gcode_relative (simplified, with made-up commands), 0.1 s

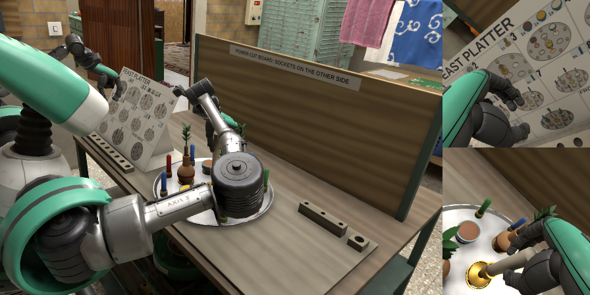R 579 -2 171, 0 1 -100, 99 14 0, 20, tips 15 28 124, 24 62 125, 6 63 126, -10 43 56, -22 42 51. L 449 459 210, -1 1 -100, -99 -12 1, 25, tips 15 -27 124, 23 -67 126, 7 -67 125, -10 -40 66, -22 -39 60. Base. Camera -29 -672 620, 61 65 -45, 75 -65 7

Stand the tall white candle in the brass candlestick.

T1 G91 G1 X-0.3 Y0.2 Z7.4 A0.0 B0.0 C-0.2 S31.5
T1 M100 (thumb) 0.0 -1.5 0.0
T1 M100 (index) 0.0 2.8 0.0
T1 M100 (middle) 0.0 2.9 0.0
T1 M100 (ring) 0.1 -1.6 2.0
T1 M100 (little) -0.2 -0.5 1.6
T2 G91 G1 X0.0 Y0.0 Z0.0 A0.0 B0.0 C0.0 S25.7
